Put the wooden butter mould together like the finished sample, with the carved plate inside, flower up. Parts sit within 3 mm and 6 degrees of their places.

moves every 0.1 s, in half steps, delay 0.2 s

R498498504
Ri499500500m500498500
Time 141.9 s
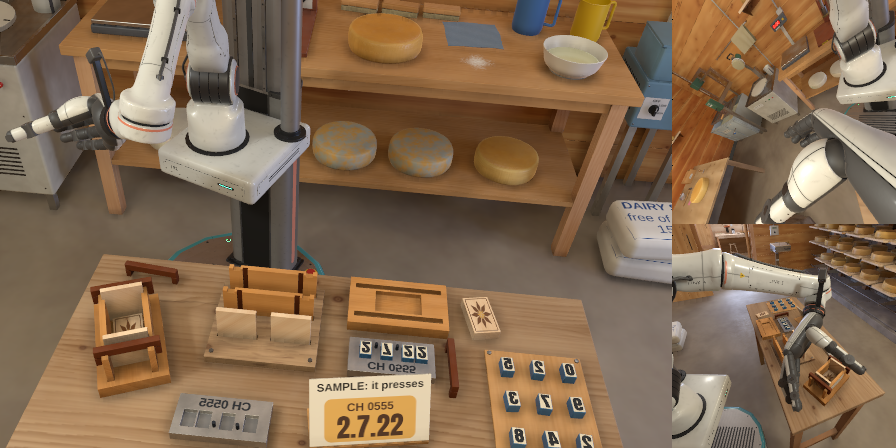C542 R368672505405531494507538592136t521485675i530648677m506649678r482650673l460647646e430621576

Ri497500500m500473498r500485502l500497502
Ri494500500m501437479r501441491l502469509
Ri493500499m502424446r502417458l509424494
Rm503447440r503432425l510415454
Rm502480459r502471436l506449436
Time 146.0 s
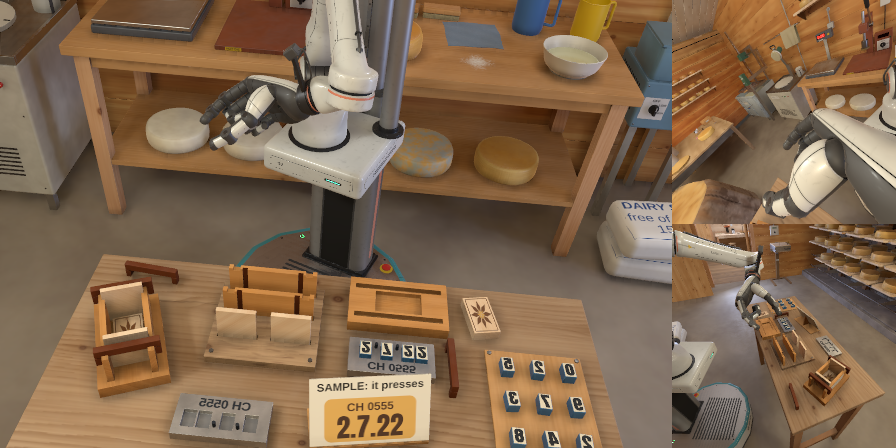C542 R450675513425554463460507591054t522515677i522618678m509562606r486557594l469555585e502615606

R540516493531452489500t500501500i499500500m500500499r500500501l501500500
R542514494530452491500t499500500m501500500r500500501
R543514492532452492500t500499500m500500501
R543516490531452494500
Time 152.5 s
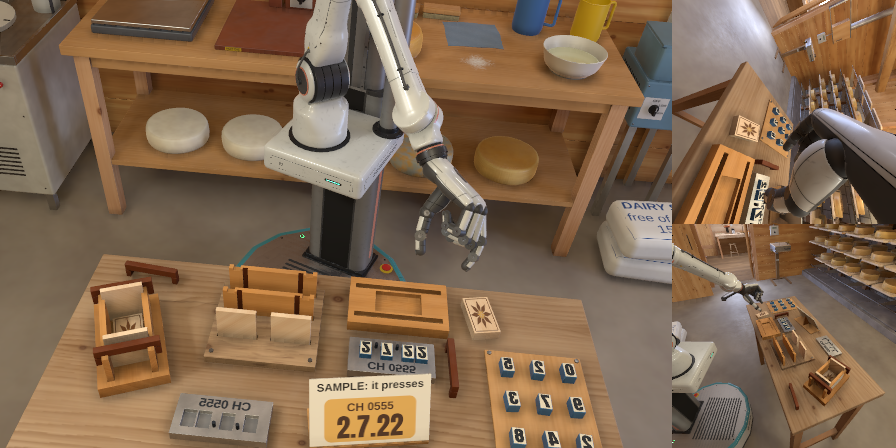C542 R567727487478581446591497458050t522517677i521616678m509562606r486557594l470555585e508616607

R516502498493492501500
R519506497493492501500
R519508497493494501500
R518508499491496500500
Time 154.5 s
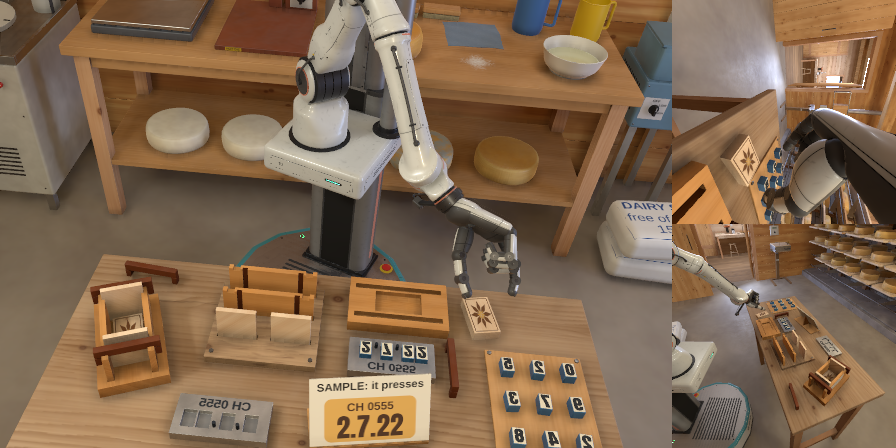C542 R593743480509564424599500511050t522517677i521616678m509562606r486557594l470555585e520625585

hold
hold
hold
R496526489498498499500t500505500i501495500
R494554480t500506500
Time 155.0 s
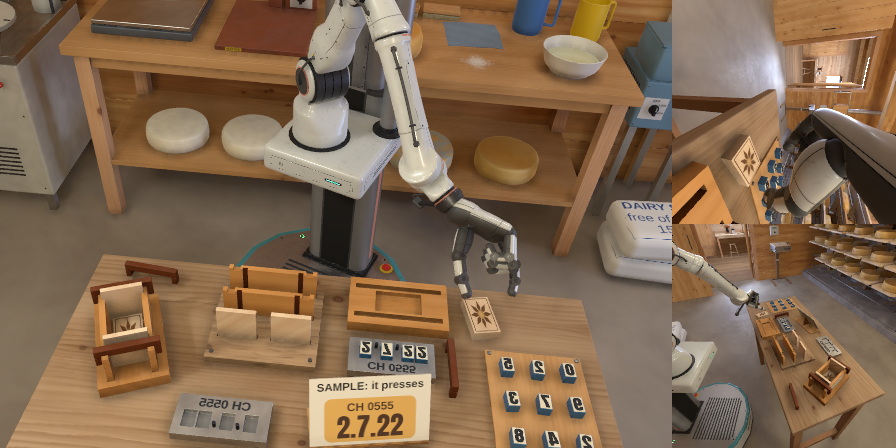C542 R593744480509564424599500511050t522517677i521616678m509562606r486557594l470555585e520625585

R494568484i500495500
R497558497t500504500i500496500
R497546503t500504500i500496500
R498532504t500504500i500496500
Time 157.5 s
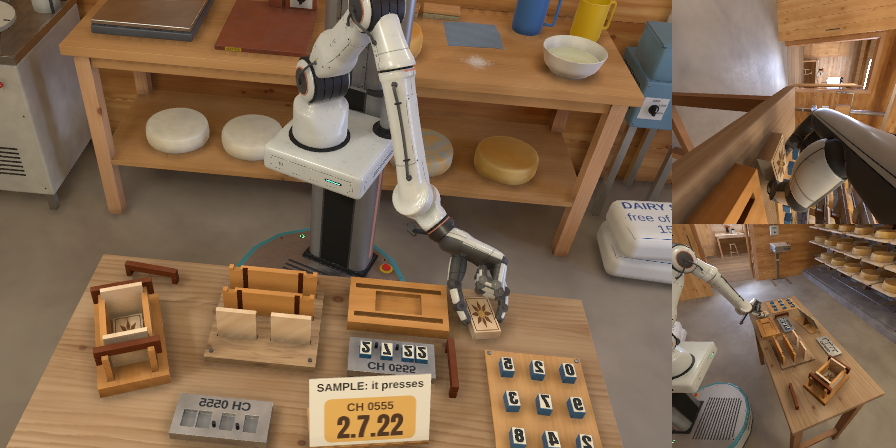C542 R592761477509563423599500512032t521530676i521604678m509564590r486560580l469559572e525633573

R497458503
R492442503506506501500
R482436505515516505500
R473444506520526509500
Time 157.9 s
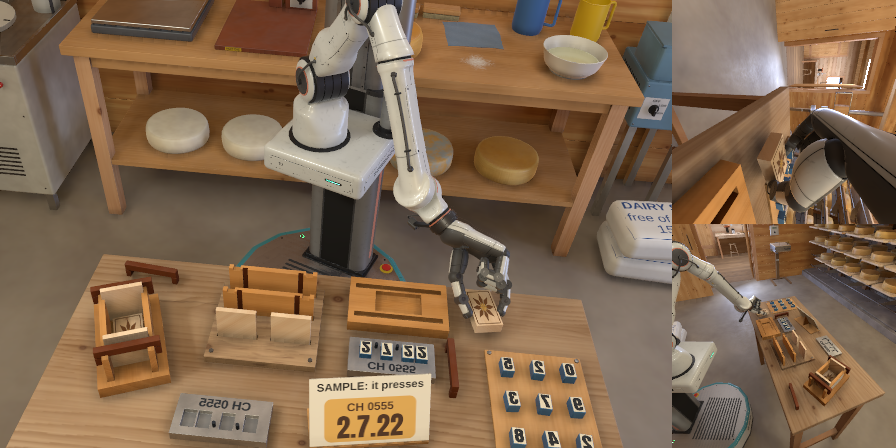C542 R591753478508565424599500510033t521530676i521604678m509564589r486561579l469559572e522629578

R463460506523536512500
R456480505524544515500
R450490500521550518500
R451496503518552519500
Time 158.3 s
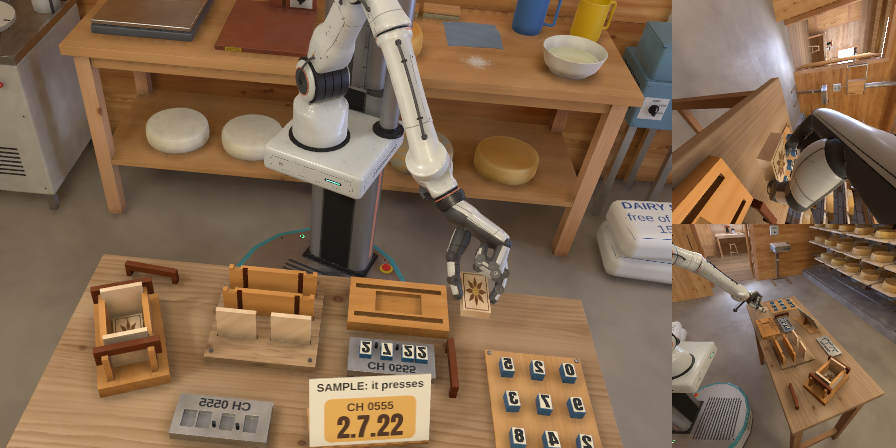C542 R581745479481577439598510482033t521530676i521604678m509564589r486561579l469559572e520623587

R452496505516554518500
R455494502513556515500
R454496500508556512500
R454498500502558512500
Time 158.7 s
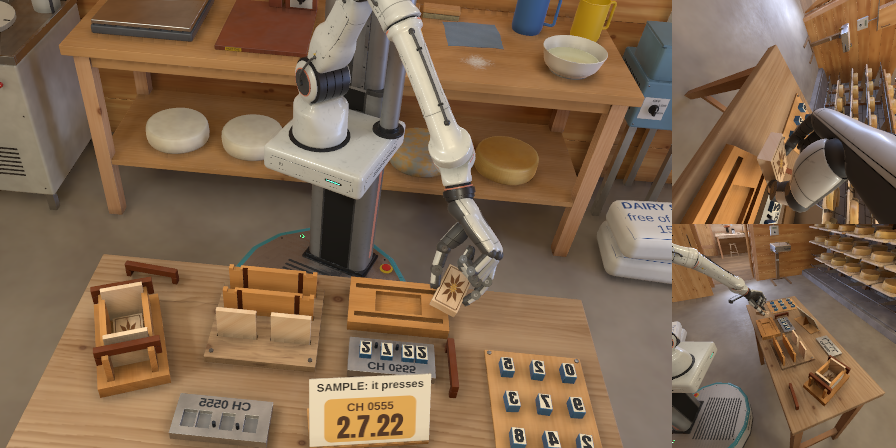C542 R571745481455580459584522451033t521530676i521604678m509564589r486561579l469559572e523624588

R459498500497558512500
R461500500493556512500
R458502501488556512500
R459504504486554511500
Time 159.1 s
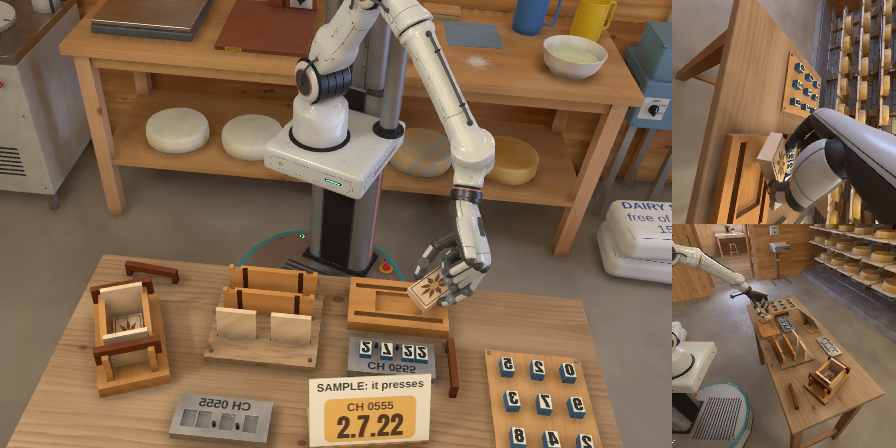C542 R560744481437576483554527420033t521530676i521604678m509564589r486561579l469559572e528627584

R461504505484554513500
R463504504482548512500
R468508504481540509500
R472510503483536508500
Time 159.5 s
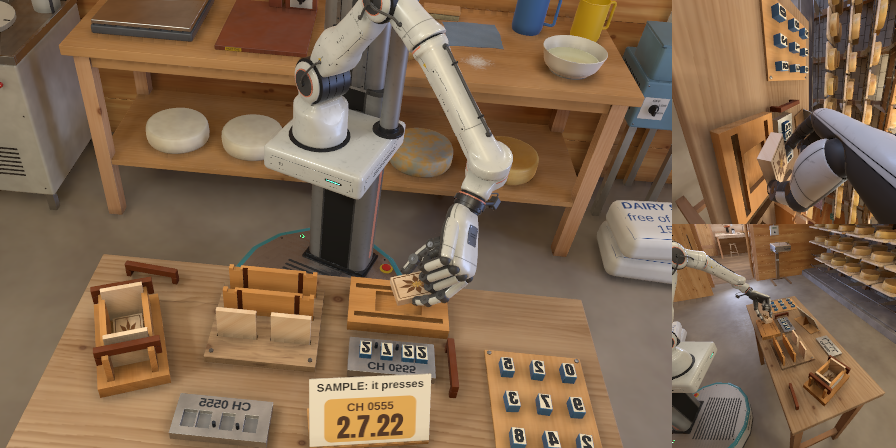C542 R550745483429571502514517402033t521530676i521604678m509564589r486561579l469559572e533632579

R477514503486528507500
R484520502491518507500
R489526504493510506500
R497522503
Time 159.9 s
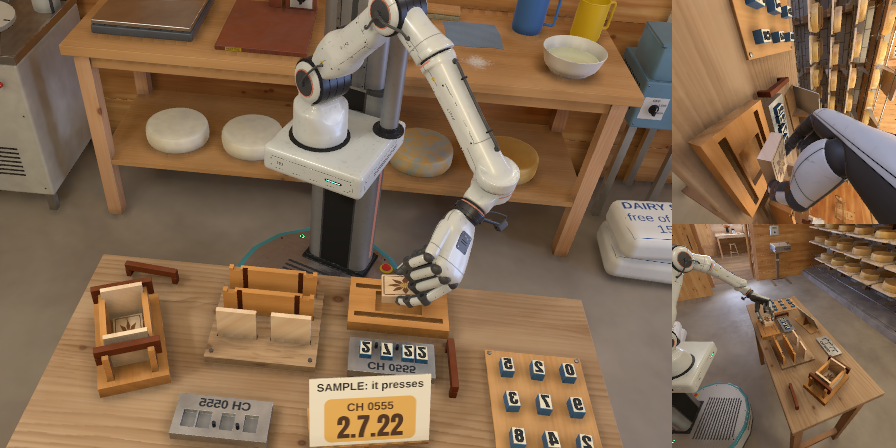C542 R546747483428569509495508400033t521530676i521604678m509564589r486561579l469559572e537637575

R499512502
R499504502
hold
hold
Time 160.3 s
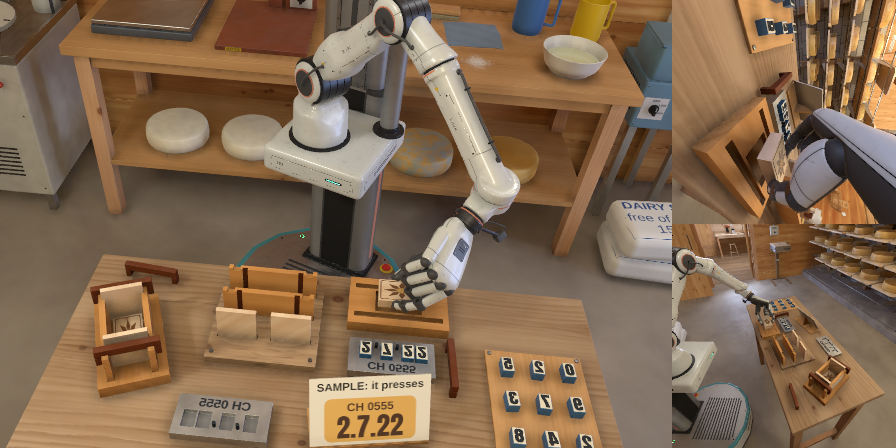C542 R546751483427568509494507400033t521530676i521604678m509564589r486561579l469559572e539639574

hold
R497502501
R497506503
R496508505501500498500
R496508505
R497508503
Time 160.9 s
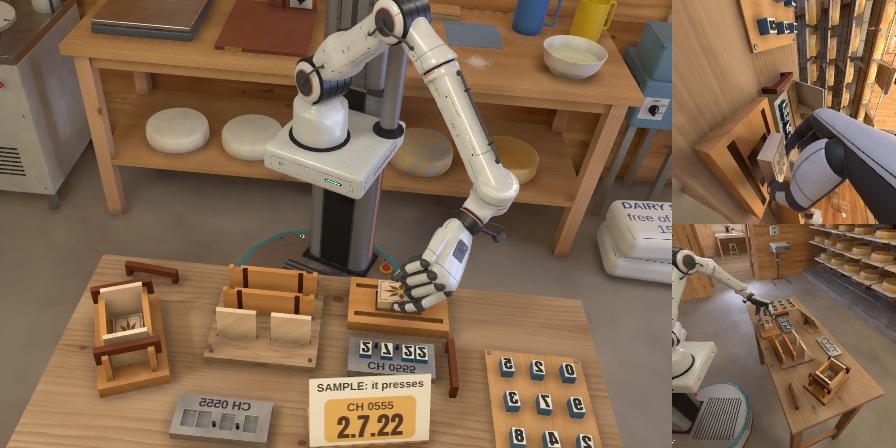C542 R546752484428568509494507400033t521530676i521604678m509564589r486561579l469559572e539639574

R499506502
R499504502
R497504501
R496502500
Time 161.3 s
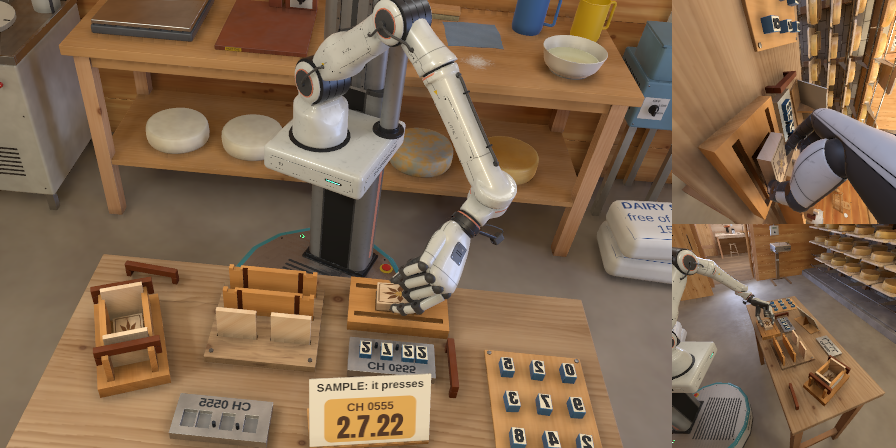C542 R546754484428568509494507400033t521530676i521604678m509564589r486561579l469559572e539640573

R496502500
R497502501497500503500
R499504502494500504500
R501506503491500505500
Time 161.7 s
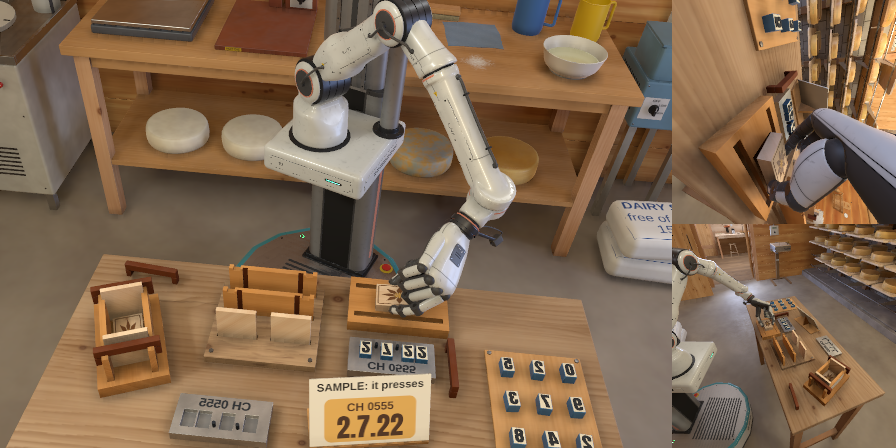C542 R545755483428568509494507400033t521530676i521604678m509564589r486561579l469559572e540641573

R500506504491500505500
R500510504493500506500
R498510504
R498508504497500501500
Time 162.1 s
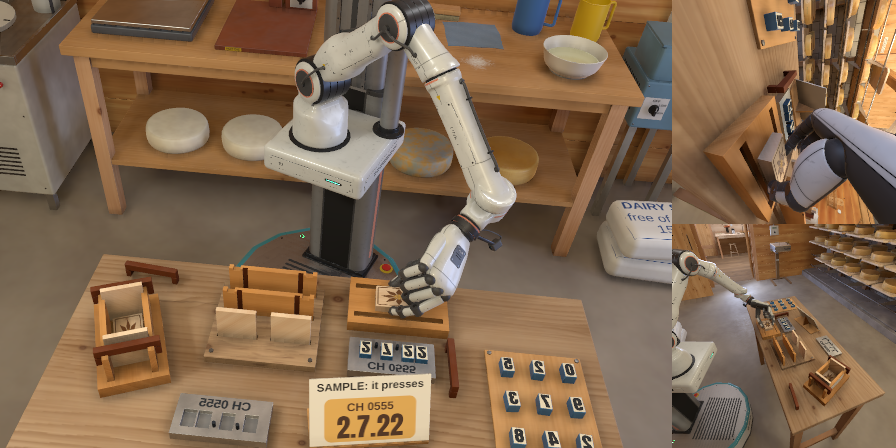C542 R545756484425566506494501400033t521530676i521604678m509564589r486561579l469559572e542642572

hold
R499500502
hold
hold
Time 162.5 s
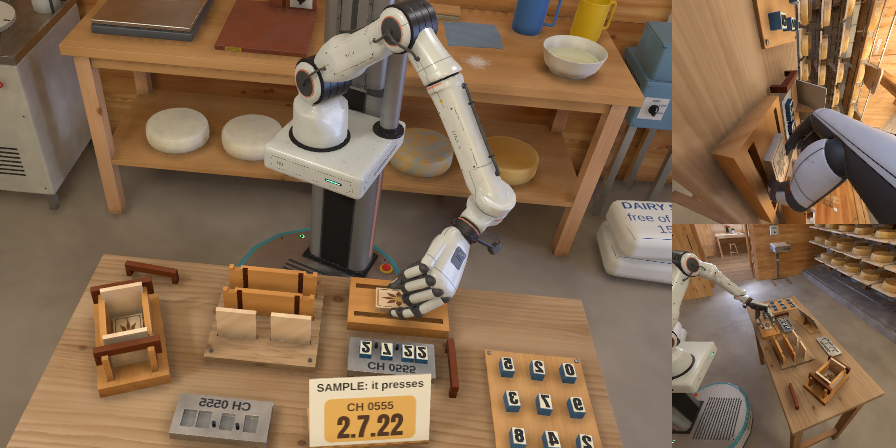C542 R545758484424565505493499400033t521530676i521604678m509564589r486561579l469559572e543643572

Rt501510498i502489498
R499498502t500501500i500499500
R499496502t500499500i500501500
Rt500499500i500501500
R497492501t500498500i500502500
R497484501t500498500i500502500
R499472502t500494500i500504500m500498505r500499502l500499502
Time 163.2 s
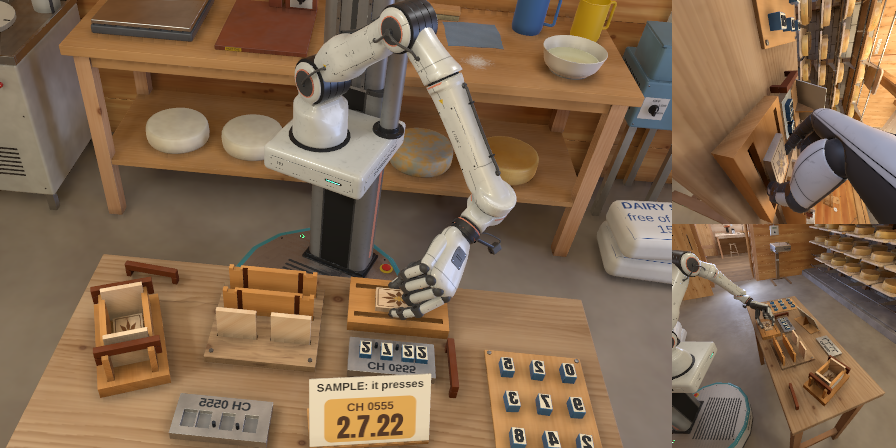C542 R545757484424565505494500400036t521528676i521606678m509564589r486561579l469559572e542643572

R499464502t500495500i500503500m500499508r500497509l501497507
R499458502m500499508r500498506l501498505
R499456502m500500509r500496506l501497505
R499472502m500499507r500497505l501499506
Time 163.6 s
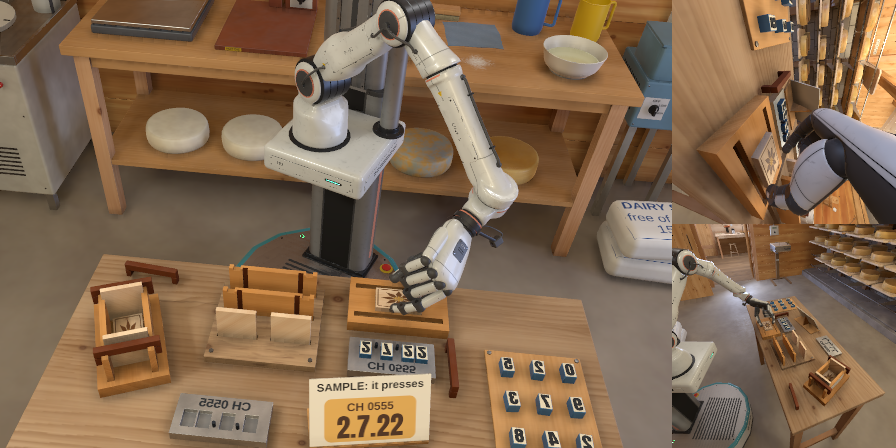C542 R545750484425566504494499400042t521523676i521610678m509563597r486559586l469556578e540639575

Rm500499506
R497500501r500500503l500501504
Rr500501502
Rr500501502
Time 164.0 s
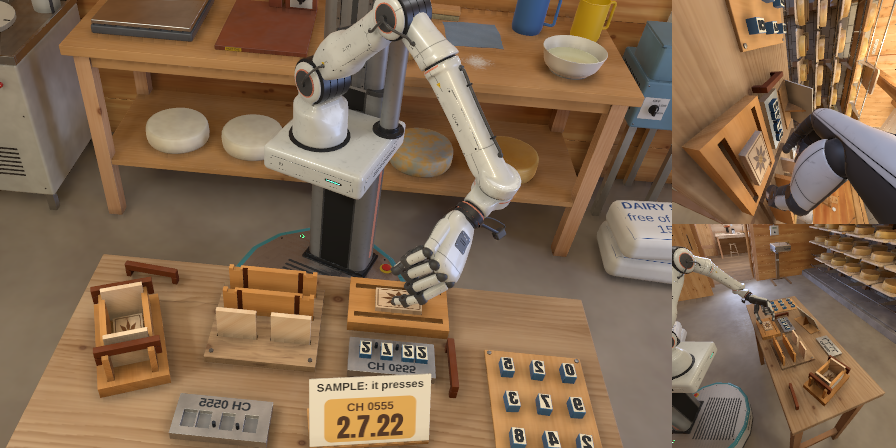C542 R545747484425566505494499400042t521522676i521610678m509562605r486556591l470555584e539638576

hold
R490492498t500507500i500495500
R477480492t500512500i500489500
R455474487t500513500i500488500
R436476481t500511500i500488500
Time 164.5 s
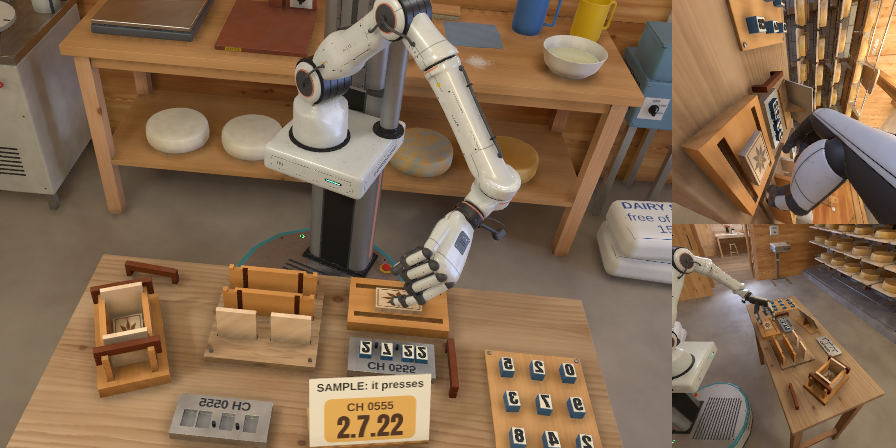C542 R544746483424565504494499400037t521526677i521607678m509562605r486557593l469556584e538637576

R414480476t500510500i500488500
R400480474t501510500i501490500
R388480476499500502500t501503499i501496499
R382480481t500499500i500498500
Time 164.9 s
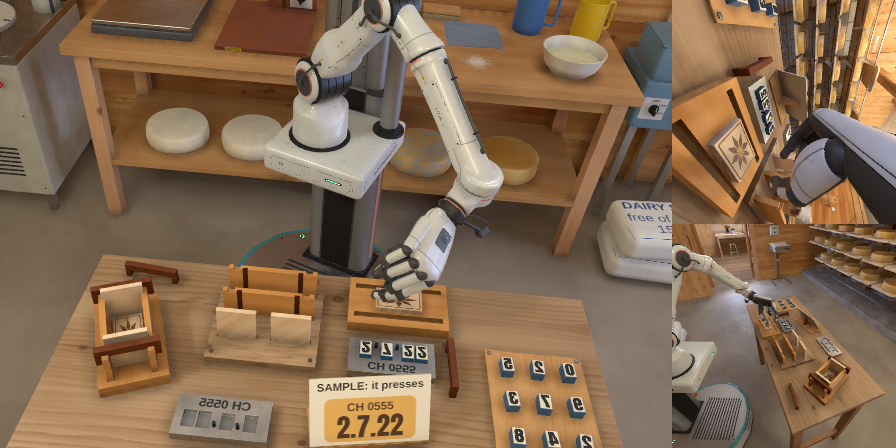C542 R526741478425565505493500400012t521543677i522590678m509561605r486557593l469556584e529632576

R376482485499500502500t500498500
R378484491t500507499i500493499m500500498r500501499l501500498
R386486496499500502500t500501500i500498500m500500501r500500501l501500500
R403488502t500502500i500498500m500500501r500500501
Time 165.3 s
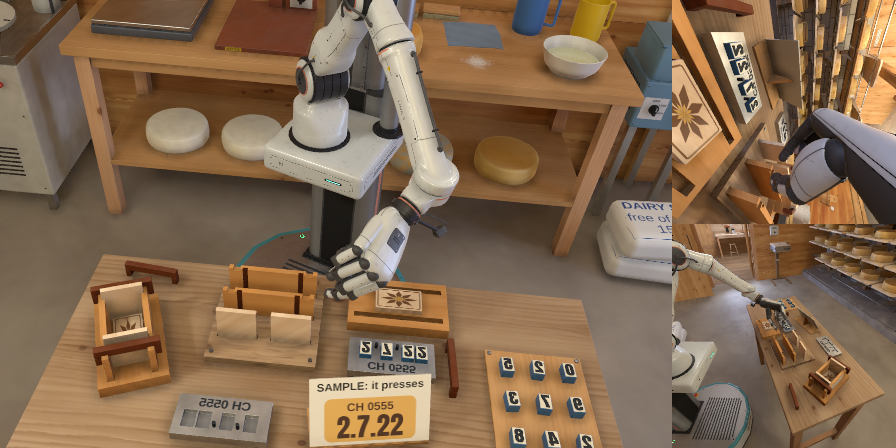C542 R503738474424565505493500400011t521543676i522588678m509562605r486557593l469556584e517627578

R418492504t500507498i501492498m500500498r499500498l500500498
R430498505t500499500i500499500m500501500r499500500l500500501
R450506505t500498501i500504501m500500501r500500501l500500501
R479516504
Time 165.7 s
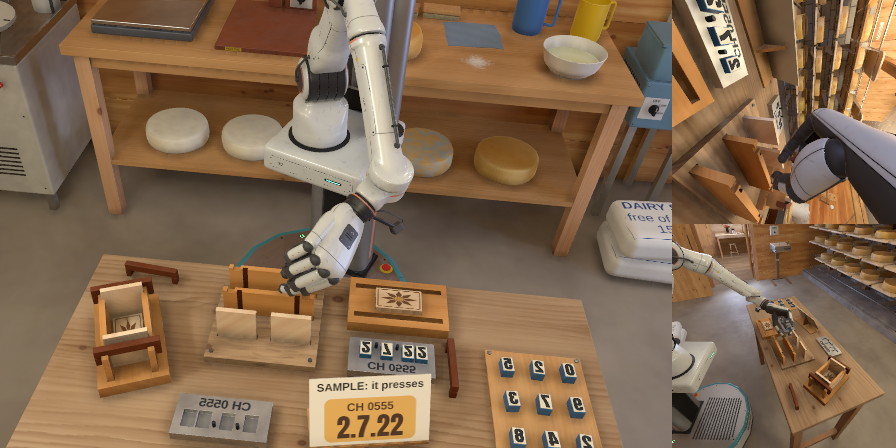C542 R482736474424564505493500400001t522549675i523581677m509562604r486557592l470556583e510625580

R494518504499500502500
R498510504i499501500
R499502502
R499500502
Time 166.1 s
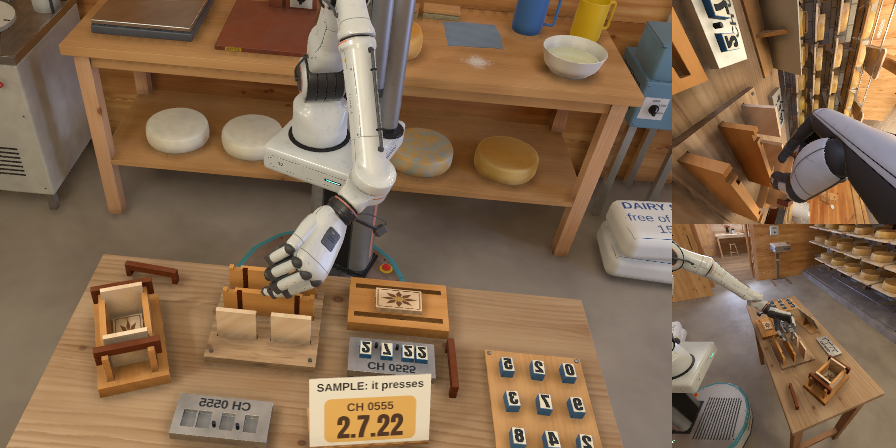C542 R478739474423564505493500400008t521545677i523586678m509562606r486557594l470556585e509626579

hold
hold
R499512502
R502524501
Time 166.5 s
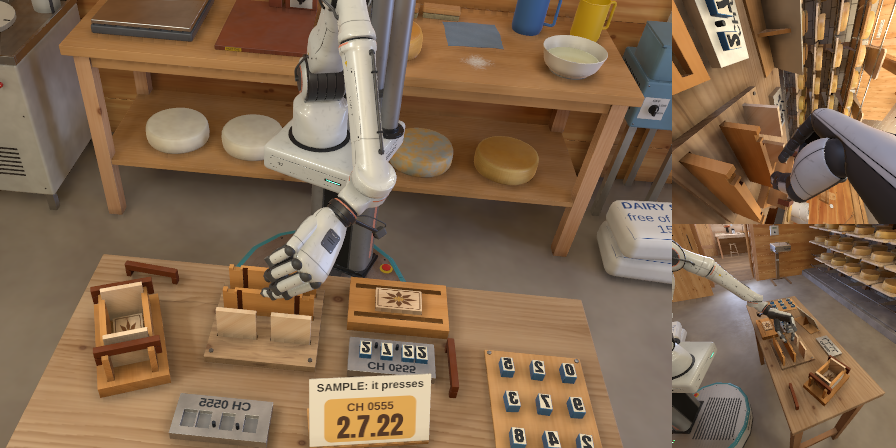C542 R478740474423564505493500400008t521545677i522586678m509562606r486557594l470556585e509626578

R501532503
R499530502
R498522504498498499500
R499510502
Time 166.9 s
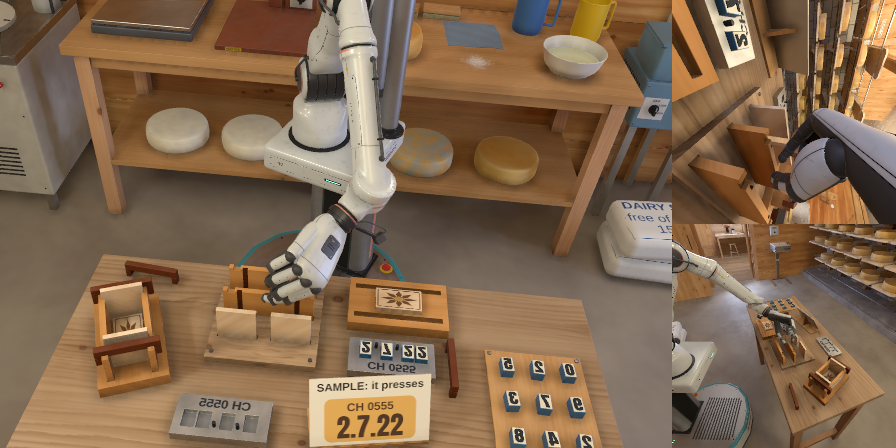C542 R478745474423564505493500400008t521545677i522586678m509562606r486557594l470556585e510628574

hold
R499498502
hold
hold
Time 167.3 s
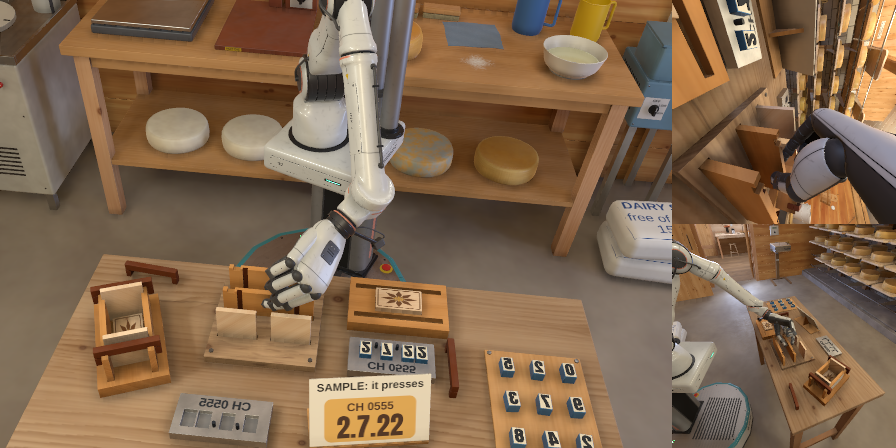C542 R478748474423564504494499400008t521545677i522586678m509562606r486557594l470556585e510629574

R498500504t500505500i501495500
hold
R499500502t500505500i501495500
Rt500504500i500495500
Rt500501500i500495500
Rt501507498i501493498m500500499r500500499l500500499
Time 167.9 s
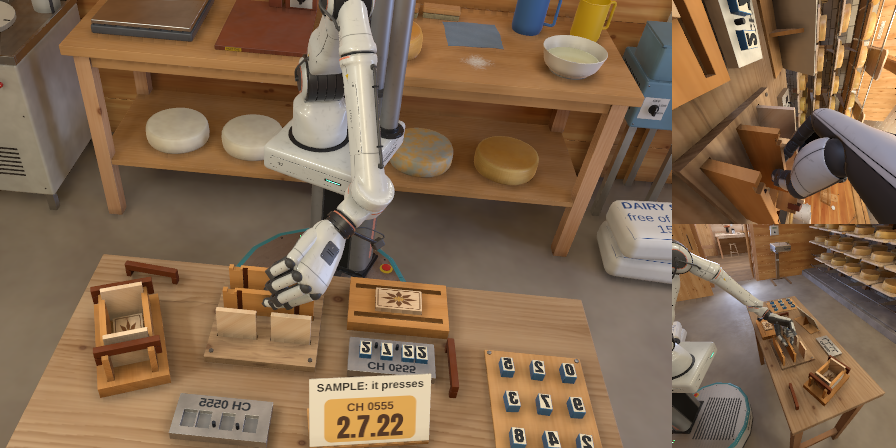C542 R478748474423564504494499400000t521550677i523581679m509562606r486557594l470556585e510629574

Rt502521493i503481492m500500496r500500496l500500497
Rt504534486i506470485m500499495l501501496
R499496502t504536484i506467483m500500495r500500496l501501496
R499492502t504536485i507466484m500500495r500500496l501501496
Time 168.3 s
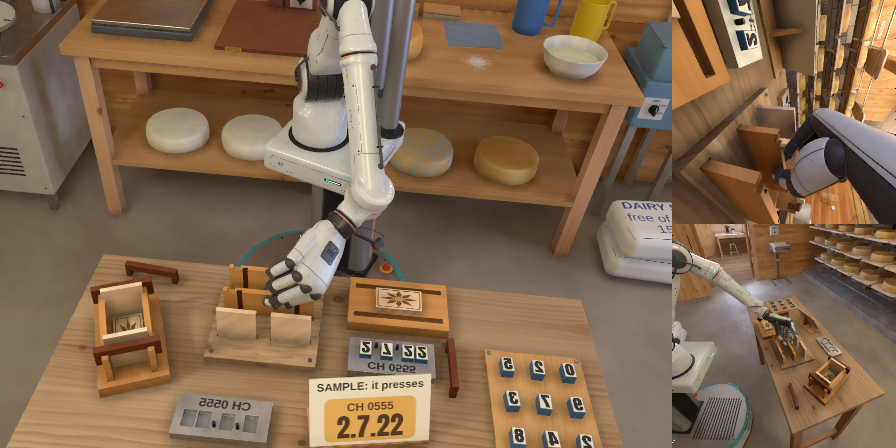C542 R478748474423564504494499400000t521552676i523579678m509562602r486557591l470556582e510629574

R499482502m500500496r500500496
R498472504m500500496r500501496l501501497
R498458504i507465483m500500496r500501496l500501497
R501448503
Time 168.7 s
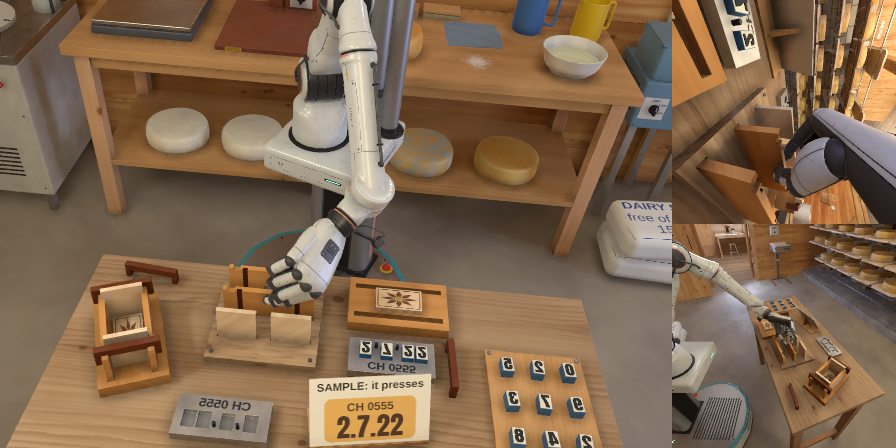C542 R478745474423564504494499400000t521553676i523579678m509562597r486557586l470557577e510628575

R509434504m500500496r499501496l500501497
R520424509498502499500
R544424519494502499500m500501496r499502498l500501498
R571432528490500498500
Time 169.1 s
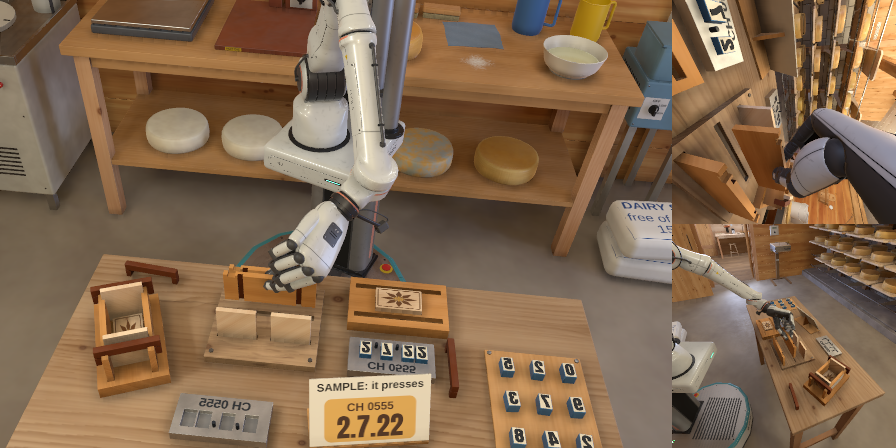C542 R481730475424565503493497400000t521553676i523579678m509562592r486558581l469559573e509623584

R593450538488500497500m500502498r500502499
R607466544486500496500
R616484548486502496500
R616494548486502496500
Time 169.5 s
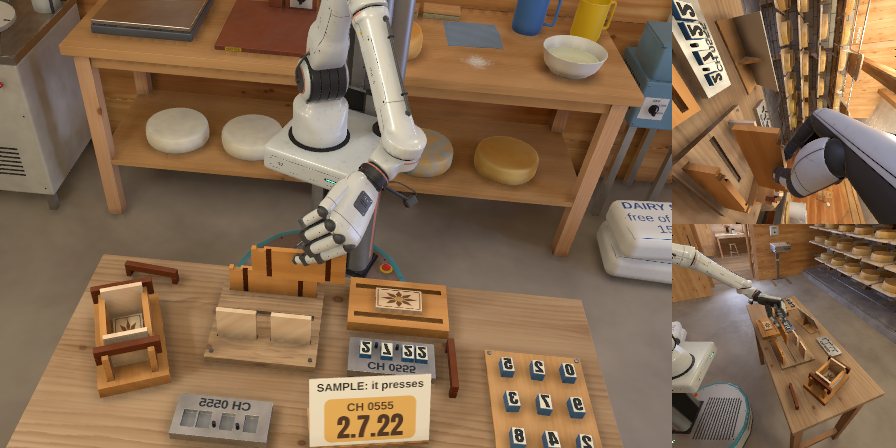C542 R499721481425567497494489401000t521553676i523579678m509564589r486560580l469559573e512619594

R616502548487502494500
R613504547487502494500
R610510543487502494500
R605518544488500497500
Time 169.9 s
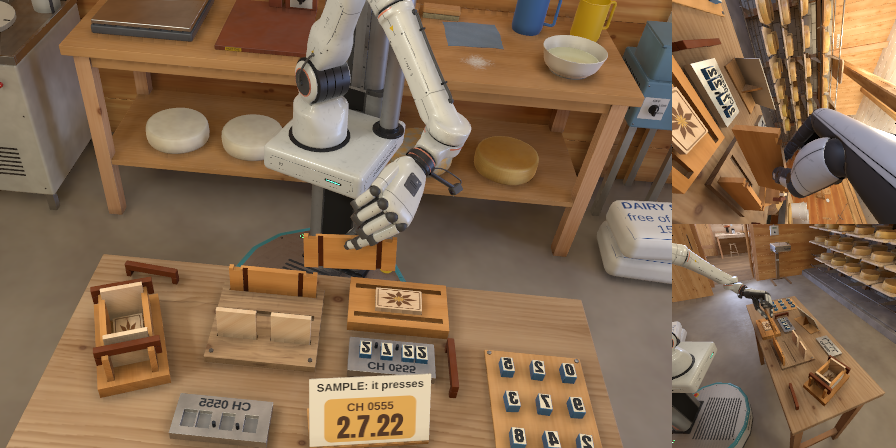C542 R525720491428569490493478403000t521553676i523579678m509564589r486560580l469559573e519620597

R591528537490500498500
R571538528493502497500
R546546520495502496500
R528548512496500498500
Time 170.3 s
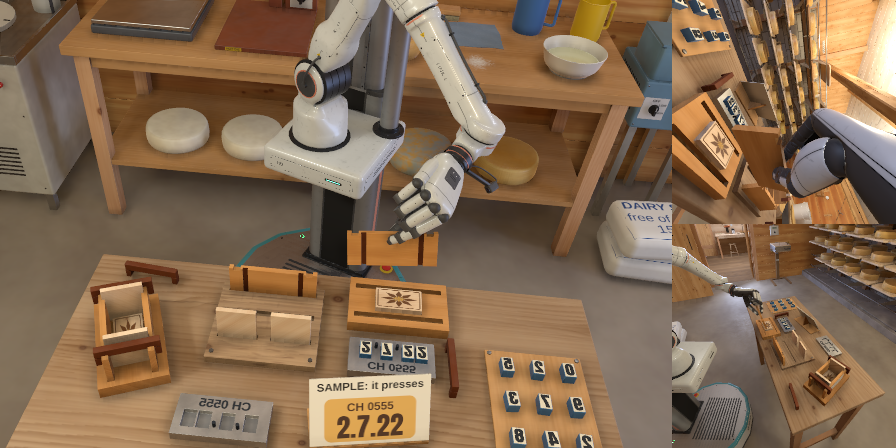C542 R545726498429569484492470405000t521553676i523579678m509564589r486560580l469559573e530623595

R510542507
R503532503
R499516502501500498500
R497506501
